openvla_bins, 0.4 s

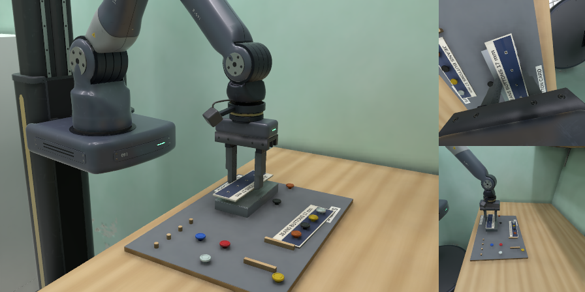R 50 65 836, 0 96 28, -85 -15 50, 47. Camera 355, 2 -96 -29

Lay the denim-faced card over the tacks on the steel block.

128 130 129 128 128 128 104
